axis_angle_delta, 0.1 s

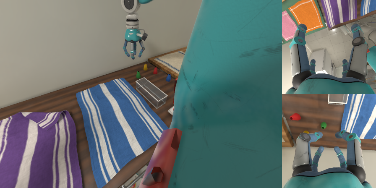R 421 -510 1005, -1 1 -100, 91 42 0, 48, tips 0 -31 123, 30 0 123, 0 30 123, -30 0 123. L 406 260 1310, 0 0 -100, 0 -100 0, 126, tips 0 73 123, 73 0 123, 0 -73 123, -73 0 123. Base. Head -60 45. Camera 117 -70 1228, 36 -61 -71, -86 -51 0

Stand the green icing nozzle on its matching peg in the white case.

right position: -0.7 -1.6 -4.4; rotation: -0.51 -0.79 0.34 0.1; gripper: 4.8; thumb: 0.0 0.0 -0.1; index: 0.0 0.0 0.0; middle: 0.0 0.0 0.0; ring: 0.0 0.0 0.0
left position: 0.0 0.0 0.0
base: 0.0 0.0 0.0
head: 0.1 0.0
